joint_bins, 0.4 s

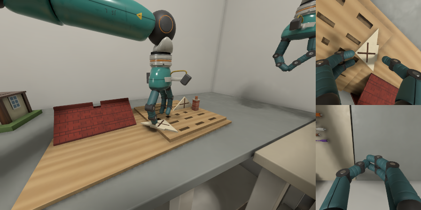R joints 84 95 -42 75 95 -102 -15, 507 -535 201, 2 1 -100, 94 33 3, 0, tips 0 -5 144, 12 4 146, -12 4 146. L joints 116 27 -82 83 -89 82 -133, 489 -70 50, 1 0 -100, -83 56 -1, 61, tips 0 40 138, 12 -38 139, -12 -38 139. Torso joints 380. Base. Head -9 18. Camera 187 -15 187, 94 -15 -31, -16 -99 0

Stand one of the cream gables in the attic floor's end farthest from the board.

128 128 128 128 128 128 128 0 128 128 128 128 128 128 128 128 128 124 124 126 122 126 126 125 123 128 128 128 128 128 128 128 128 128 128 128 128 128 128 128
